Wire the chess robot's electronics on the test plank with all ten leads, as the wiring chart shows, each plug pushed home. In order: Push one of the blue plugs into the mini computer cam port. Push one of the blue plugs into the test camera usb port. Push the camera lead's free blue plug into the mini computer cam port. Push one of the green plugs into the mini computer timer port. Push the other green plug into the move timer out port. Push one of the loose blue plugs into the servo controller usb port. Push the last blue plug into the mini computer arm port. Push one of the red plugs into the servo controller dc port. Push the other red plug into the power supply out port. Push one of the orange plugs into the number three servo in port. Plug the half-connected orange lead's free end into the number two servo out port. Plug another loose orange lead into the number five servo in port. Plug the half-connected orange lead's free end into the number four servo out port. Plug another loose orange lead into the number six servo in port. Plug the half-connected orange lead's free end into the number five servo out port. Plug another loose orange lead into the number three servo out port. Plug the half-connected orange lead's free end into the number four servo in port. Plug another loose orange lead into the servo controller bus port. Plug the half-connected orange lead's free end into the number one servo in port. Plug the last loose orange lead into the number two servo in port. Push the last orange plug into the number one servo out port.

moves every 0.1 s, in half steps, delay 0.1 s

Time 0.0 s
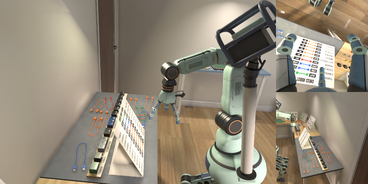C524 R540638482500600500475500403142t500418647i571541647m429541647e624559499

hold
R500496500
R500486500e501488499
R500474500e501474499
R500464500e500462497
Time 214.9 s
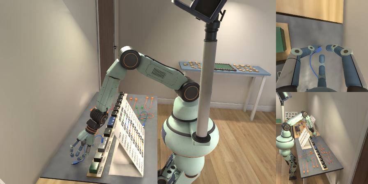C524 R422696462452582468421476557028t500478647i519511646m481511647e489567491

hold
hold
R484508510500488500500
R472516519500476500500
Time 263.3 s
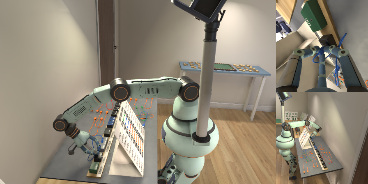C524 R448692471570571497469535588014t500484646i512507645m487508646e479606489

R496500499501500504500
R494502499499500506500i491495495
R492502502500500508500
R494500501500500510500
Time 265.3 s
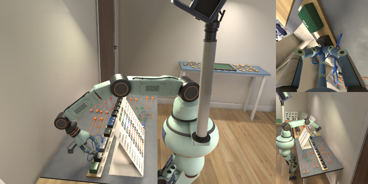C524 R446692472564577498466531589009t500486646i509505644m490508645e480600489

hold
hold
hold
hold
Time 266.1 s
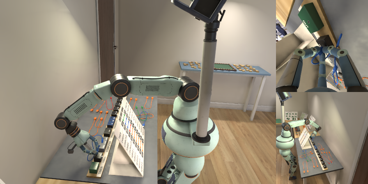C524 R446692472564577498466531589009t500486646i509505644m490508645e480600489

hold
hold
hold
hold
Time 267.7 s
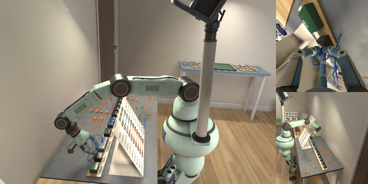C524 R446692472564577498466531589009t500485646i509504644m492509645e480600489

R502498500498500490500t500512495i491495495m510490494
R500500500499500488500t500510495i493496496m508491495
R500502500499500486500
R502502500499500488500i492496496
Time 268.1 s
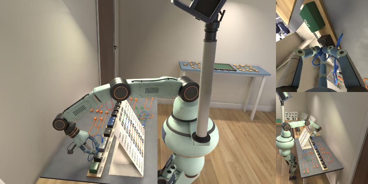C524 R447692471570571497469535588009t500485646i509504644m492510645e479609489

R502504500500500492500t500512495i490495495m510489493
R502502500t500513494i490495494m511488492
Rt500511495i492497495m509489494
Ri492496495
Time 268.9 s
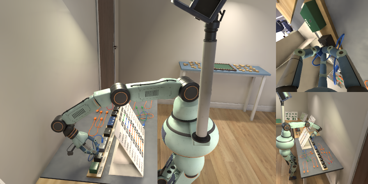C524 R447692471572569496473535590009t500485647i508504645m492510645e479613489

R499502502507522496500
R499502502506518499500
R500502502
R500504500
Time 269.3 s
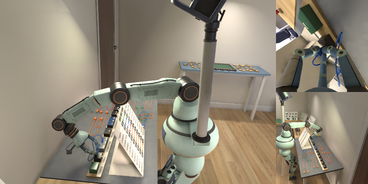C524 R447692472573568489484531594009t500485647i508504645m492510645e479613492

R500504500
R500504500
hold
hold
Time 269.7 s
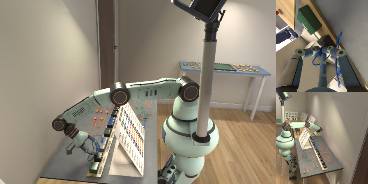C524 R447693472573568489484531594009t500485647i508504644m492510645e479614492

Rt500512494i491495494m511488493
Rt500513494i490495493m512488492
Rt500516492i486493490m516486489
R500502500t500518491i484492489m517485487
R500504500m518484487
hold
R500504500
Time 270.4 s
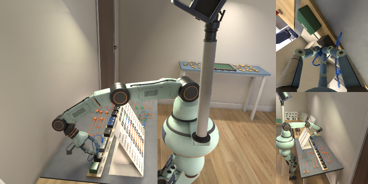C524 R447693472573568489484531594008t500486646i508504644m492510645e479614492

R500506500
hold
hold
R500506500t500519489i482491487m519483485
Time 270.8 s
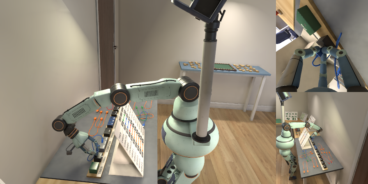C524 R447694472573568489484531594008t500486646i507504644m492510645e479615492

Rt500520489i481490486m520482485
R500508498m520482484
Rt500521489
R502506500
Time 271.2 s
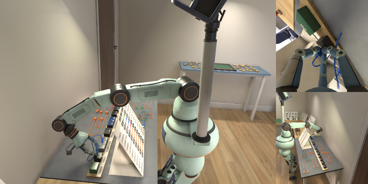C524 R446694472573568489484531594006t500486646i505502643m493511645e479616492

R502506500
hold
hold
Rt500524486i479489483m524480480
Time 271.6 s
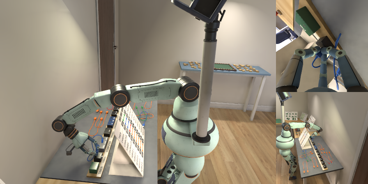C524 R446694472573568489484531594006t500486646i505502643m493511645e479616492

Rt500528482i475486477m528477474
R502508500501500504500i474486476m529477473
R504508499502500508500
R504508499502500510500m529476472
R502504500502500508500i480489481m522477477
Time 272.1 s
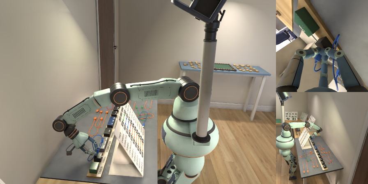C524 R447695472570571490483530594000t500493643i500499640m500510642e479610491

R502506500499500506500
R502506500499500506500t500498504i506504507m494494505
Rt500498503
Rt500501502i504503506
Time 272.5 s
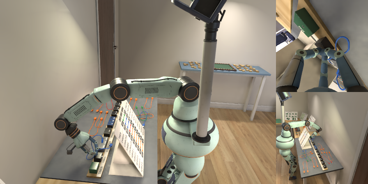C524 R446695472566574490482529594000t500489647i501499642m498510644e479606491

Rt500507499i501502504m500493501
Rt500508499i501502503m505495499
R500500500t500509496i498500499m509494495
Rt500521488i484492487m524485483
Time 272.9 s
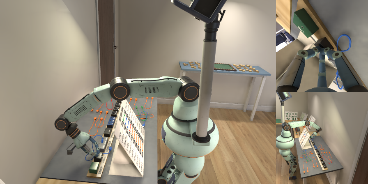C524 R447695471566574490482529594000t500489649i501500645m491506649e479606491

Rt500530479i473486474m535479469
Rt500532477i470484470m537478464
Rt500528480i472485473m534479468
Rt500525481i475488476m531481470
R498494500t500513489i488496488m518488483
R498486500t500493497i509508499m496501495
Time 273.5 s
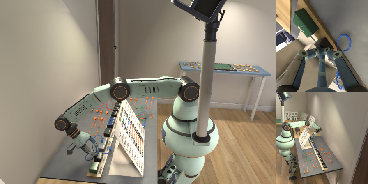C524 R446695472566574490482529594000t500491647i501500643m493504647e479606491

R494476499t500482500i521516503m482508500
R492468500t500482502i521516505m482508502
R490456500t500488502i516510504m487507503
R490450502i506503502
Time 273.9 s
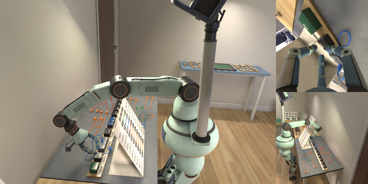C524 R445688472566574490482529594035t500473647i520514646m477511647e479602491

R492454502t500501500m499501500
R496466501i500499500m501500500
R498484499
Rt500501500
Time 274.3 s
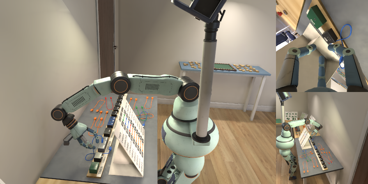C524 R444681472566574490482529594036t500474647i522514646m477512647e479598492

R500500500i500499500m501500500
Rt500501500
R499502502499498504500t500505500i497498500m504498500
R491506506497494515500i496497500m505498500
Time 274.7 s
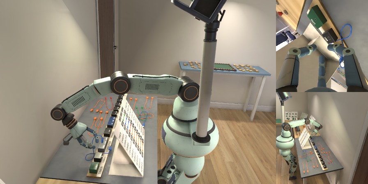C524 R443681472566575490481529594033t500476647i522513646m478512647e480597492

R482512510498490527500t500502500i499499500m502500500
R481518515497486540500t500504498i495497498m506497497
R483522514497484548500t500501500i499499500m501500500
R485522514498482552500
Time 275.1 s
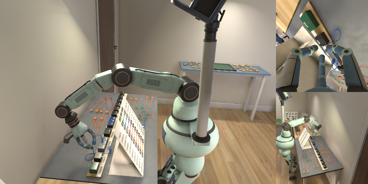C524 R439685475544590494465524591023t500480646i517510646m484510646e483582492

R484524512500480551500
R480528513502478553500
R480532513505480548500
R487538507504486536500
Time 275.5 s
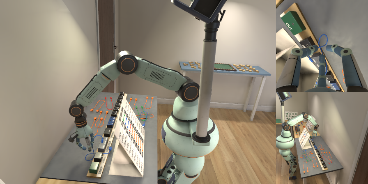C524 R434692478509600499446506584025t500480647i518511646m482511647e488569492

R495538503501492520500
R498524500500496508500
hold
R500500500
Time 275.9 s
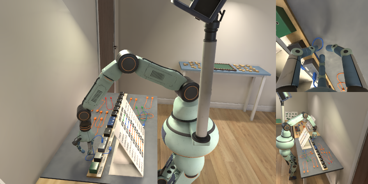C524 R433697478500600500443500582025t500480647i518511646m482511647e488569491

hold
R500504502
R502514501
R503524503
R502528501
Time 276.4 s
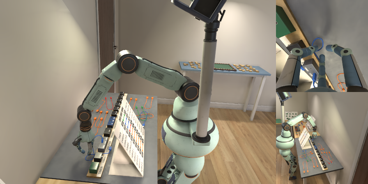C524 R434699478500600500443500582025t500480647i518511646m482511647e487571491

R500526502
R500520500
R500514500
hold
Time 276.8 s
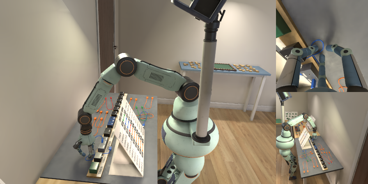C524 R434704479500600500443500582025t500480647i518511646m482511647e486574491

hold
hold
Rt500505500i496498500m505497500
hold
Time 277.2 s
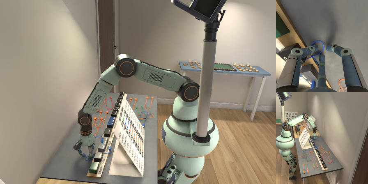C524 R434704479500600500443500582024t500481647i518510646m483510647e486574491

Rt500505500i496498500m505497500
Rt500505500i496497500m505497499
Rt500505500i496497500m505497499
Rt500505500i496497500m505497500
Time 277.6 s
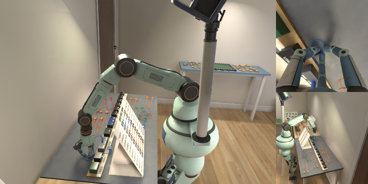C524 R434704479500600500443500582010t500487647i513507647m489507647e486574491

Rt500505500i495498500m504497500
Rt500505500i495498500m504497500
Rt500506500i495498500m505497500
Rt500506499i494497499m505497499
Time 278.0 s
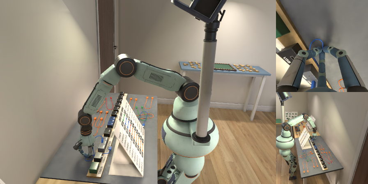C524 R434704479500600500443500582002t500492648i509506648m493504648e486574491

Rt500507499i494496499m506496499
Rt500507498i493496498m507496498
Rt500505498i494496497m506496497
Rt500510495i489493493m511493493
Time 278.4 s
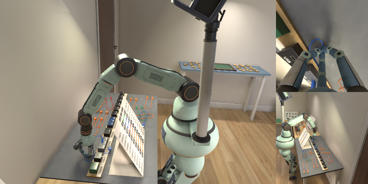C524 R434704479500600500443500582000t500494649i508505649m493504649e486574491

Rt500513493i484491490m516491490
hold
Rm515490490
hold
hold
Ri486492491
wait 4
R498486500t500511494i487492492m513491491
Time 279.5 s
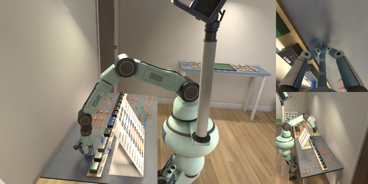C524 R434704479500600500443500582000t500495648i506504648m495504648e486574491

R496472499502500500500t500501497i496498496m504496495
R491460498506504490500t500484499i510506498m488505498
R489454498512510481500t500478499i518510499m480510499
R491450506519514469500t500478499i519511500
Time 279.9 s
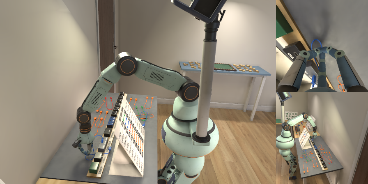C524 R433698479505600503445500583007t500487647i510506646m491505646e487572490

R496456517526516461500t500488500i512507501
R502470526526518461500t500496500
R509482531523516466500
R512502524516508480500
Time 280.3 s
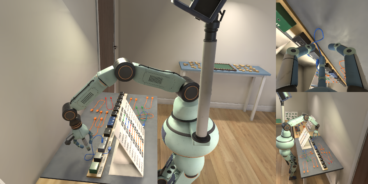C524 R433689483532593517455499589041t500471647i525514646m476514647e483584489

R511518514508502492500
R507516504
hold
hold
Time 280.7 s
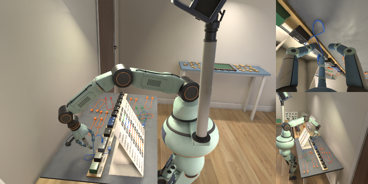C524 R435691486538590521457497590041t500471647i525514647m476514647e482587489

hold
R512502499
R524502498
R523510501
R514520505
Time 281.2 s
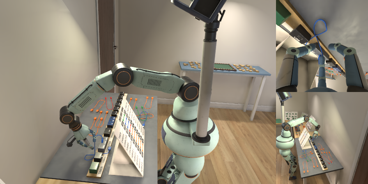C524 R438691486538590521457497590041t500471647i525514647m476514647e483584488

R506528507
R500526508
R496522507
R495518505
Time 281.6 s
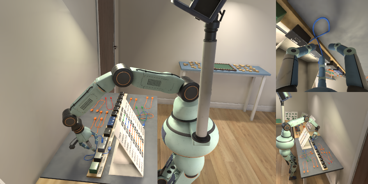C524 R439697487538590521457497590041t500471647i525514647m476514647e482588489

R497512503
hold
hold
hold
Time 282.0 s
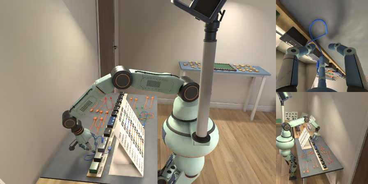C524 R439699488538590521457497590042t500471647i525514647m476514647e481589489

Rt500513500i490494500m511494500
hold
Rt500513500i489494500m511493500
Ri490494499m506496499
Rt500506500i495497500m505497500
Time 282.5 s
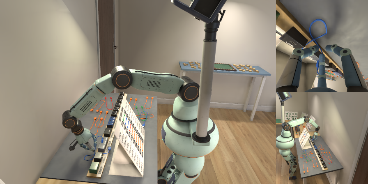C524 R439699488538590521457497590017t500484647i515509647m486508647e481589489

Ri495497500m505498500
Rt500504498i497498498m505497498
Rt500501499i499500499m502499499
Ri499500500
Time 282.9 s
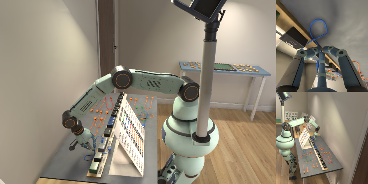C524 R439699488538590521457497590004t500490646i509505646m491505646e481589489

Rt500500501
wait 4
R493490496t500488500i510506500m489506501
R483478490t500476500i521512500m479512501
R478468485496498501500t500478500
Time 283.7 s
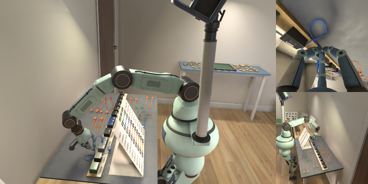C524 R437697487538590521457497590015t500484647i513508646m487508646e481589489

R478460485491496504500
R481452490486492509500
R489450498484488512500
R497450503482486512500
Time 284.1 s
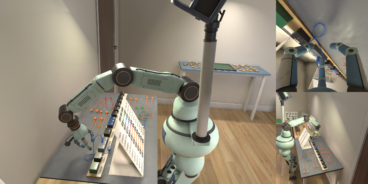C524 R433688484533593516453502588052t500466647i529517647m471517647e484580490

R500450508481486515500
R510454518479484515500
R520462526481486515500
R530474532485488514500
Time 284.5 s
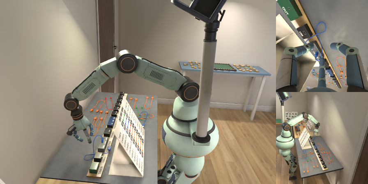C524 R434678487521598505443508581053t500466647i530517647m470517647e490563496

R535486535488490511500
R532496530493494506500
R522498524
R511500512500498500500
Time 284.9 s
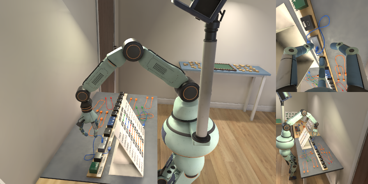C524 R440676493513599499437509577053t500466647i530517647m470517647e495555501

R503500503
hold
hold
R498520509
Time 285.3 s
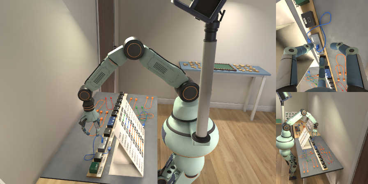C524 R441676494513599499436509577053t500466647i530517647m470517647e495554501

R498540517
R498552517
R497554513
R499552506
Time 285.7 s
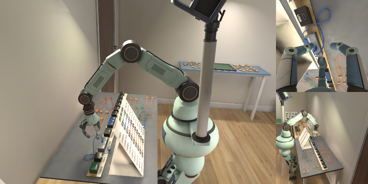C524 R441686498514599499437509577053t500466647i530517647m470517647e491561503

R500544502
R500526500
hold
hold
